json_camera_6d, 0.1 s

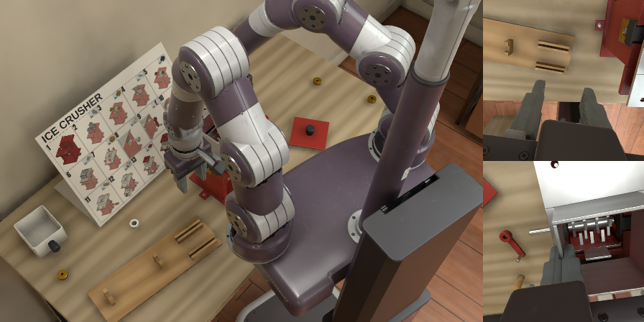R -18 -115 1456, 3 57 82, -64 64 -42, 4. L -114 44 1329, 0 56 83, 76 -53 36, 44. Base. Camera 1364, 0 -56 -83
{"right": {"position": [-0.018, -0.115, 1.456], "rotation": [0.766, 0.517, -0.382, -0.642, 0.641, -0.420], "gripper": 0.004}, "left": {"position": [-0.114, 0.044, 1.329], "rotation": [-0.645, -0.631, 0.431, 0.764, -0.534, 0.362], "gripper": 0.044}, "base": [0.000, 0.000, 0.000]}

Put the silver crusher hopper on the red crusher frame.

{"right": {"position": [-0.017, -0.110, 1.462], "rotation": [0.766, 0.515, -0.383, -0.642, 0.639, -0.424], "gripper": 0.000}, "left": {"position": [-0.114, 0.044, 1.329], "rotation": [-0.645, -0.631, 0.431, 0.764, -0.533, 0.363], "gripper": 0.044}, "base": [0.000, 0.000, 0.000]}
